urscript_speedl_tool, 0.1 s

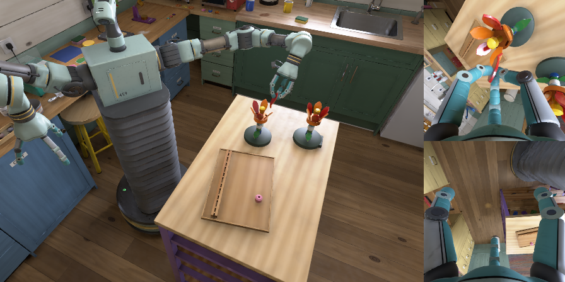R -525 644 564, 0 100 0, 87 0 49, 142, tips 0 -82 147, 71 41 147, -71 41 147. L 288 727 964, -35 85 -38, 35 50 79, 1, tips 0 8 145, 10 -6 146, -6 -2 146. Base. Camera 991, 0 73 69, 100 0 0

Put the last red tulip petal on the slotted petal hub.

speedl(in_tool([0.000, 0.000, 0.000, 0.00, 0.00, 0.00]), a=5) # right
rq_move(0) # right
set_thumb([0.000, 0.000, 0.000]) # right
set_index([0.000, 0.000, 0.000]) # right
set_middle([0.000, 0.000, 0.000]) # right
speedl(in_tool([-0.002, 0.040, 0.073, 0.04, 0.01, -0.15]), a=5) # left
rq_move(246) # left
set_thumb([0.000, 0.000, 0.000]) # left
set_index([0.000, 0.000, 0.000]) # left
set_middle([0.000, 0.000, 0.000]) # left
set_base([0.000, 0.000, 0.00])
